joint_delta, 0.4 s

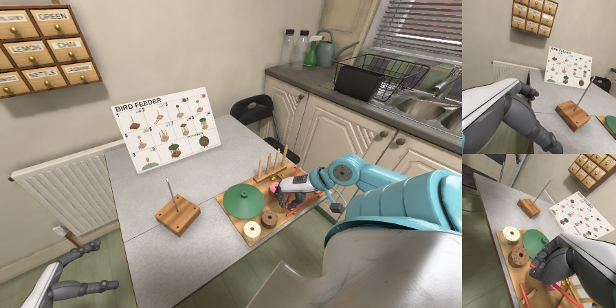R joints -55 41 46 128 74 -50 -26, 256 -439 849, 0 0 -100, 95 32 0, 3, tips 15 38 124, 21 55 125, 4 56 125. L joints 11 18 -22 117 40 -52 46, 453 32 895, 0 -82 -57, -100 0 0, 96, tips 15 12 123, 21 -106 124, 4 -106 125. Torso joints 304. Base. Head -45 41. Camera 129 -60 1368, 54 -54 -65, -70 -71 0

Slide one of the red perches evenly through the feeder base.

R549509503506589393345497t501512496i500492497m500498499 L500500500499500500500500 E500500
